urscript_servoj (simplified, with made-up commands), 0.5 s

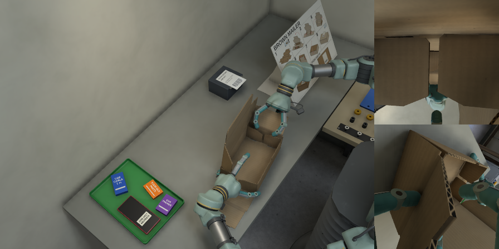R joints 63 44 -66 92 -93 75 104, 519 -108 99, -1 74 -67, 0 67 74, 59, tips 0 -31 135, 35 20 142, -35 20 143. L joints 48 41 -60 83 -73 67 22, 513 86 57, 0 -92 -38, 87 19 -46, 142, tips 0 94 139, 82 -48 139, -66 -38 147. Torso joints 342. Base. Camera 189 717 1208, 42 -47 -77, -80 -59 -8
right: servoj([1.0948, 0.7697, -1.1549, 1.6044, -1.6172, 1.3080, 1.8163])
right: rq_move(150)
right: set_thumb([0.000, -0.031, 0.135])
right: set_index([0.035, 0.020, 0.142])
right: set_middle([-0.035, 0.020, 0.143])
left: servoj([0.8408, 0.7178, -1.0409, 1.4412, -1.2682, 1.1714, 0.3830])
left: rq_move(0)
left: set_thumb([0.000, 0.094, 0.139])
left: set_index([0.082, -0.048, 0.139])
left: set_middle([-0.066, -0.038, 0.147])
set_torso([0.342])
set_base([0.000, 0.000, 0.0000])

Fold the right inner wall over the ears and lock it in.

right: servoj([1.0200, 0.8604, -1.1201, 1.8554, -1.7283, 1.1450, 2.1550])
right: rq_move(130)
right: set_thumb([0.000, -0.046, 0.144])
left: servoj([0.8782, 0.6888, -1.0677, 1.3750, -1.2636, 1.2805, 0.2844])
left: set_thumb([-0.001, 0.087, 0.143])
left: set_index([0.073, -0.040, 0.144])
left: set_middle([-0.064, -0.038, 0.148])
set_base([0.000, 0.000, 0.0001])
